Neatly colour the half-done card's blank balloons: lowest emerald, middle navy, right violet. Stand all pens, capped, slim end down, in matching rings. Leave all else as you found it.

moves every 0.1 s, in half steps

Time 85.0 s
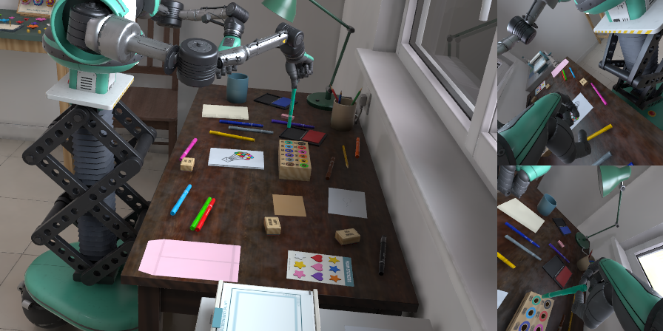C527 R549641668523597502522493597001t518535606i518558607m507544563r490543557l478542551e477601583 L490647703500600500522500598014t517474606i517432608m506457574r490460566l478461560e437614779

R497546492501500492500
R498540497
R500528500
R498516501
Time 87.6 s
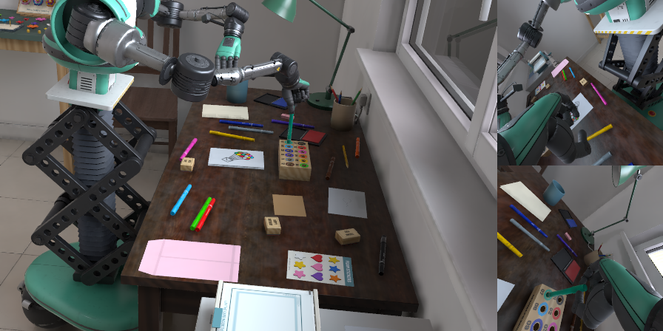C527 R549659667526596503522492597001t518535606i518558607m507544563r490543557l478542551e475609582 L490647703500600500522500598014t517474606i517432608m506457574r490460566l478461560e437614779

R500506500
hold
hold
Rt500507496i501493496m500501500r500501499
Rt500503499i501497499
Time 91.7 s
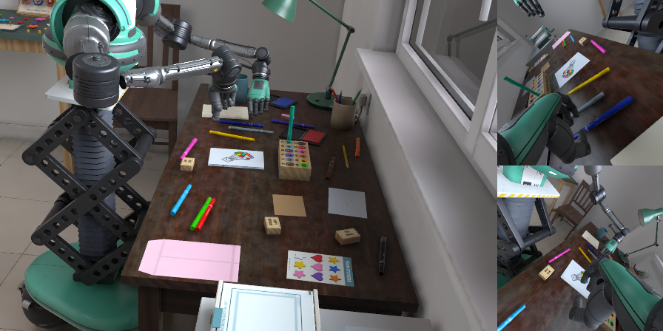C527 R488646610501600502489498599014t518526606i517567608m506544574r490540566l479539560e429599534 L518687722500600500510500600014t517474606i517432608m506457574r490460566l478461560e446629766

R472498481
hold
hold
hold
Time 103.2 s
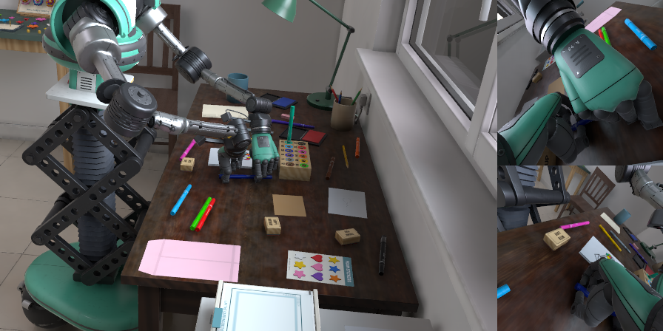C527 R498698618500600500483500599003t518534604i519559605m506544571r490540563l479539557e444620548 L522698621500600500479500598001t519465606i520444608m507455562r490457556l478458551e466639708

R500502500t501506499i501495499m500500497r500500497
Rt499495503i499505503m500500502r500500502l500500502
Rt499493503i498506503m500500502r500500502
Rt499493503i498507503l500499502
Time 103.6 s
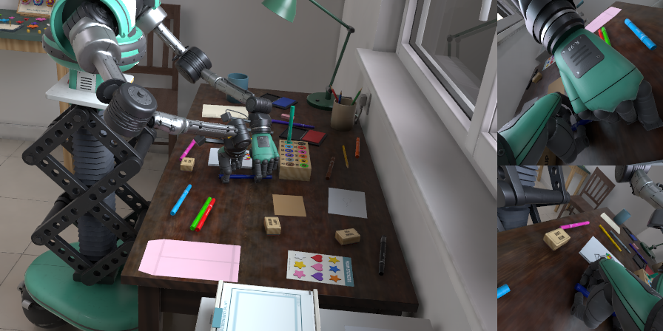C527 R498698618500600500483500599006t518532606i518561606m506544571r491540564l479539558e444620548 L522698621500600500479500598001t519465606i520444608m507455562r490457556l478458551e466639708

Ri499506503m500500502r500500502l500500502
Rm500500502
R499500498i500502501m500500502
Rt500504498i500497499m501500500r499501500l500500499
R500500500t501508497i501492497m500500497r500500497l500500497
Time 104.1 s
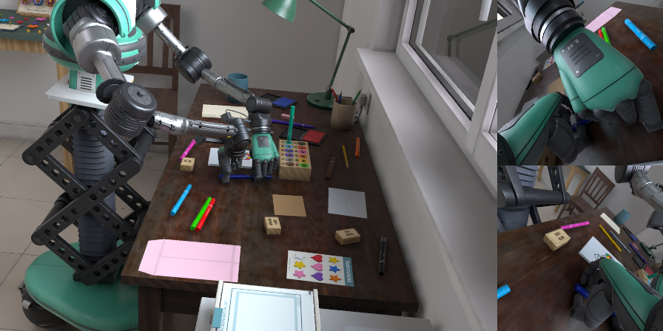C527 R498697618500600500483500599008t517530606i518564607m507544573r490540565l479539559e443620548 L522698621500600500479500598001t519465606i520444608m507455562r490457556l478458551e466639708

Rt501510496i501490496
Rt501508497i501493497m500500497r500500497l501500497
Rt501506498i501495498m500500497r500500497l501501498
Ri501495498m500500497l501501498
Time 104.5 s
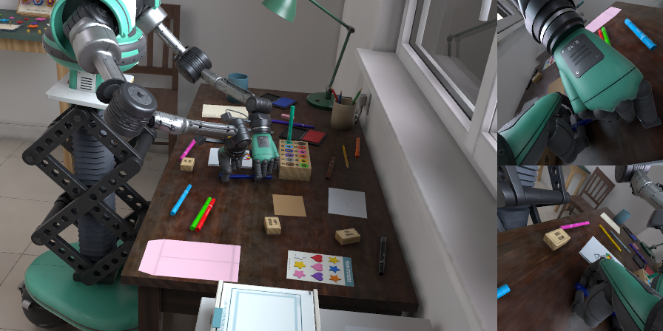C527 R498698618500600500483500599001t518535605i519559606m507544569r490540561l479540555e443620548 L522698621500600500479500598001t519465606i520444608m507455562r490457556l478458551e466639708

Rt500506497i501494498m500500497r500500497l500500498
Rt500509496i501491497m500500497r500500497l500500498 Lt503489495i501511493m500500501l500500501
Rt502516491i503485492m500500497 Lt503482490i502517488r500500501
Rt502520488i504481488r499501498l500501498 Lt504478486i504520484
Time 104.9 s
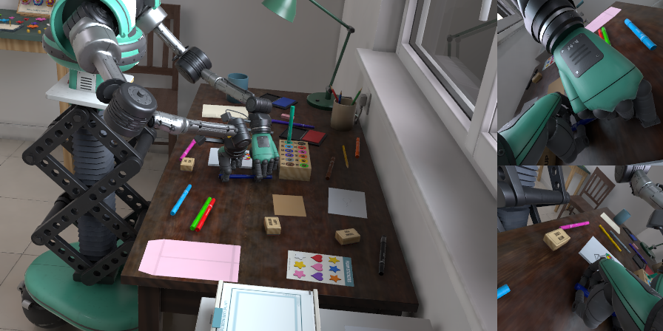C527 R498697618500600500483500599000t518536605i519558607m506544565r491540559l479540553e443620548 L522698621500600500479500598000t519465605i519445607m507455563r490457556l478458551e466639708

R497500500t503521487m500501498
R494500499t503522486i505480486m500501498 Lt504477487i505521484r500500499
R493498500t503522487r500501499l500501499 Li505521484l501500499
R490498500m500501499 Lt504478488m500500499
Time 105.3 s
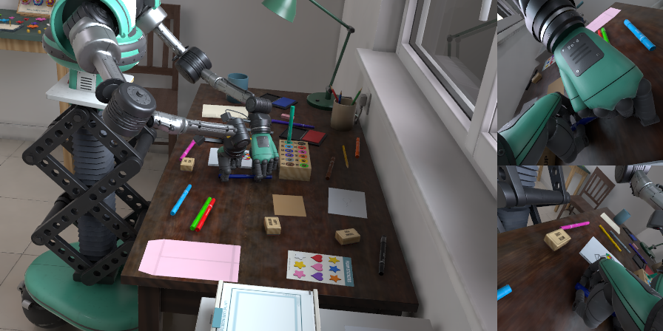C527 R497697618500600500483500599000t518537605i518558607m506545563r490541557l479541552e443619547 L522698621500600500479500598000t519464605i519444608m507455563r490457556l478458551e466639708

R486500500
R483502500r500501499
R482502498
R482500498
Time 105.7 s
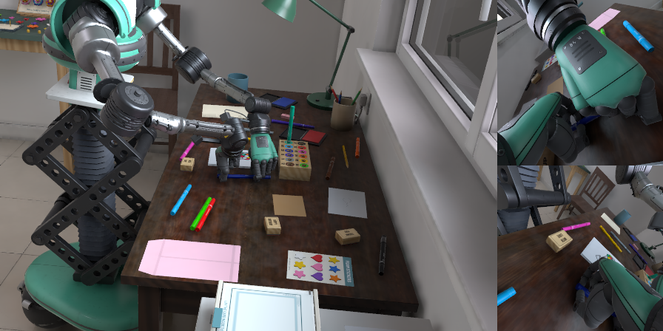C527 R496697617500600500484500599000t516537605i518558607m506545563r490542556l478541551e442619546 L521698620499600500479500598000t519465605i519445608m507455562r490457556l478458551e466639708

hold
R487502502
hold
hold
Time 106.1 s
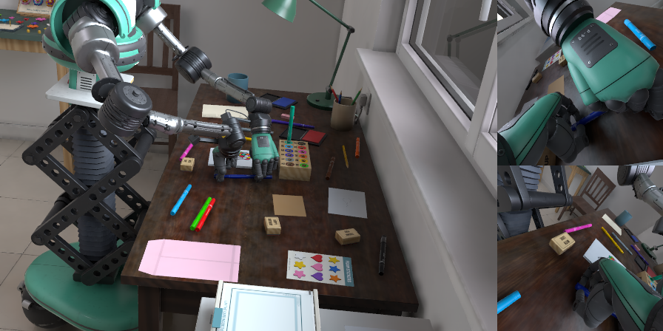C527 R494697618500600500483500599000t517537605i518558607m506545563r490542556l478541551e441619546 L522698621500600500479500598000t519464605i519444608m507455562r490457556l478458551e466639708

R492500499t503519489i504481487r500501499 Lt503480489i505520484
R480498497t503516492i504484490 L500502500t502486494i503515490
R468498493t502513493i503486491 Lt501495498i501506497
R464496491t502511494i503487492 Lt500501500i500499500
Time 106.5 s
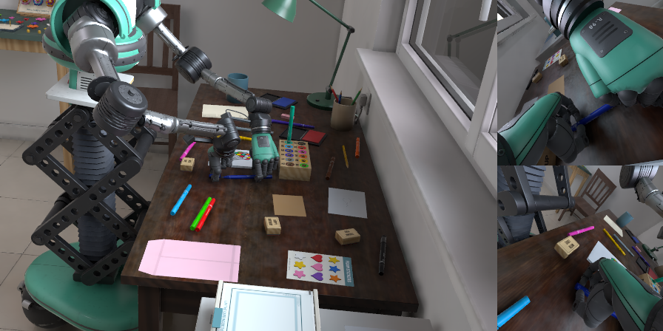C527 R490697617500600500483500599000t517537605i518558607m506545563r490543556l478541551e439618544 L522698621500600500479500598001t519465606i519444608m507455562r490457556l478458551e466639708

R460492492t502510495i503488493
R460484492t502510496i502489494 Lt500502500i500498500
R460478492t502509496i501490494 L497498500t500502499i500498500
R465472493 L492494499t500506500i499493500m500501502r500501501l500501501
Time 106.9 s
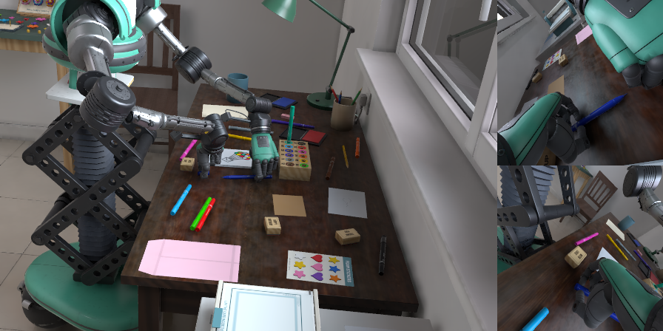C527 R482694615500600500483500599001t517536606i519558607m506545563r490543556l478541551e433614540 L522697621500600500479500598004t519468605i519442608m507455562r490457556l478458551e466639708

R472474495 L478492496t499510501i498488500m500501506r500501502
R480478497t502509496i502491495 L463490492t499507501i499491500m500501509r500502506l500501504
R489486498t501509496 L446494490t499502501i499496500m500501507r500501504l500501504
L440496489m500500506r500501503l501502506
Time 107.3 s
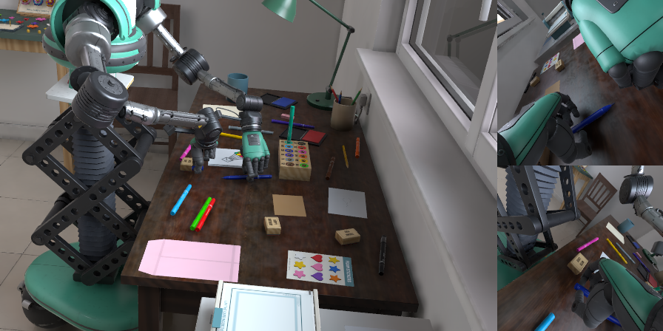C527 R478690614500600500483500599001t518536606i519558607m506545563r490543556l478541551e429611537 L513696619500600500479500598015t518475606i517432608m507457571r490459561l478460555e464642711

L440500489r500502503l501501504
L449500490r500502503l501501504
L468500493r500501503l500500502
Rt502508496 Ll500500502
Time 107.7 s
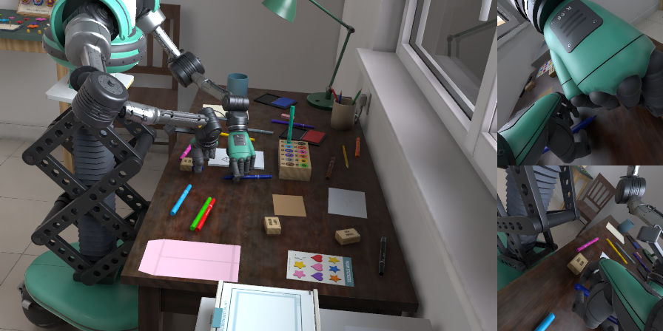C527 R478690614500600500483500599001t518536606i519558607m506545563r490543556l478541551e429611537 L505696617500600500478500598014t517474606i517432608m507456574r490461564l479461559e460645713

Lr500499502
L500500500
hold
L498504501
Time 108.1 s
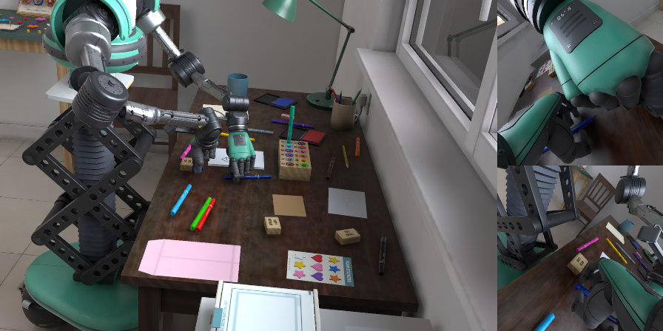C527 R478690614500600500483500599001t518535606i519558607m506545563r490543556l478541551e429611537 L505696617500600500479500598014t517474606i517432608m507456574r490460565l479461560e460645713

L498508501500498500500
L498508501
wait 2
L500500500
hold
L500502500
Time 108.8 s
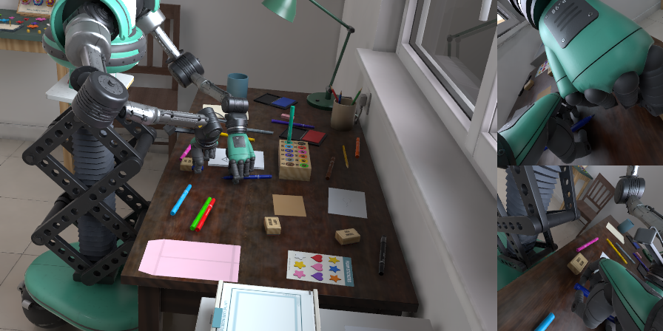C527 R478690614500600500483500599001t518535606i519558607m506545563r490543556l478541551e429611537 L505697618500600500478500597014t517474606i517432608m507456574r490460566l479461560e460646713

hold
L500502500t500497500i500503500
Lt500495500i501505500
hold
L498502501i500504501
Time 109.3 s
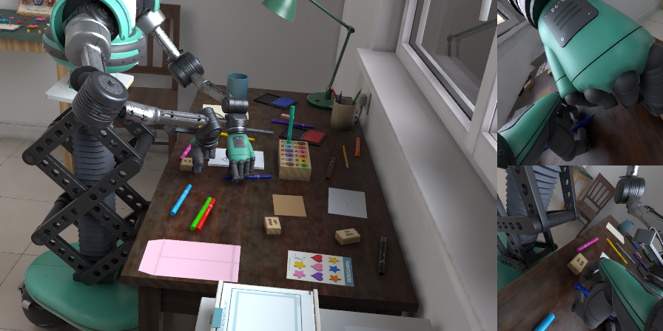C527 R478690614500600500483500599001t518535606i519558607m506545563r490543556l478541551e429611537 L505698617500600500478500597008t517469607i518437607m507456574r490460566l479461560e460646713

Lt500498500i500504501
Li500504501
Lt500498500i501505500
Lt500497500i501505500
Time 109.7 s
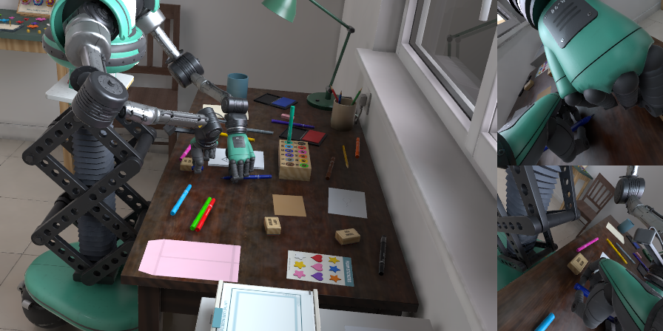C527 R478690614500600500483500599001t518535606i519558607m506545563r490543556l478541551e429611537 L505697617500600500478500597003t517467607i519442608m507456574r490460566l479461560e459646713

Lt500496500i501505500
Lt500497498i500503498
Lt502489493i502510493m500500498r500499498l500500498
L501502502t503481488i504517488m500500497r500500497l501500497
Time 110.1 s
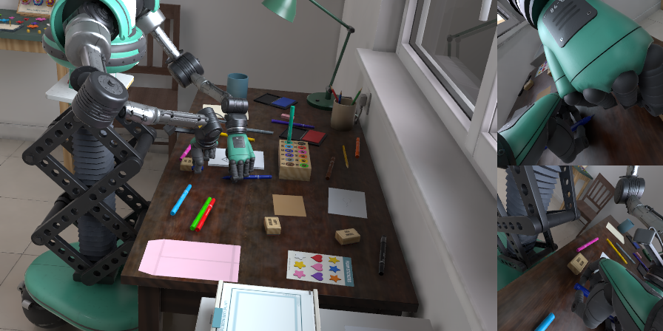C527 R478690614500600500483500599001t518535606i519558607m506545563r490543556l478541551e429611537 L505698618500600500478500597000t518465605i519444607m507456573r490459565l479461559e459646713

Lt503479487i504518488m500500497
Li504520487m500500497r500500497l501499497
Lm500500497r500500497
Lm500500497l500500498
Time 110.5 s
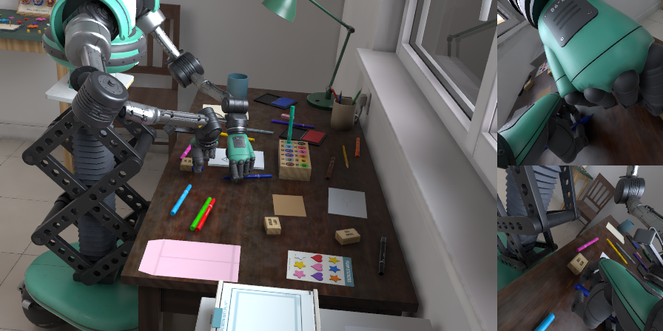C527 R478690614500600500483500599001t518535606i519558607m506545563r490543556l478541551e429611537 L505698618500600500478500597000t518464604i519444607m507456569r491460561l479460556e460646713

L500500500m500500497r499500497l500500498
R499496498 L500498500
R499482488500496497500 L500490500m500500497r500499497l500499498
R495460476499492496500 L496478501499500498500
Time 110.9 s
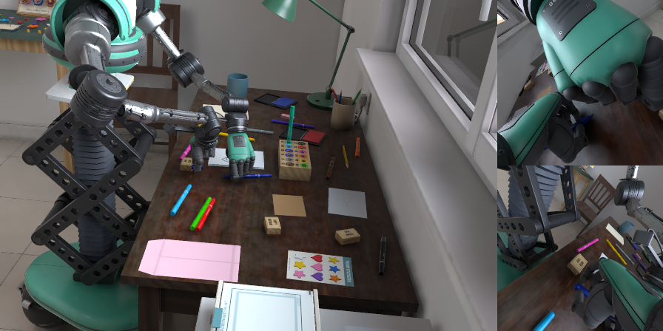C527 R478688613501600500482500598001t518535606i519558607m506545563r490543556l478541551e429610537 L505696618500600500478500597000t518464605i519444607m507456566r490459558l479460553e460645713

R494432467500488493500 L478468503501498494500t503481489m500500497r500499498l500499498
R494408467503488490500 L458464513505494489500
R498396480506492488500 L444462535507490483500
R504394499508500487500 L444460560510488476500i505520485m500499499r500499499l500499499
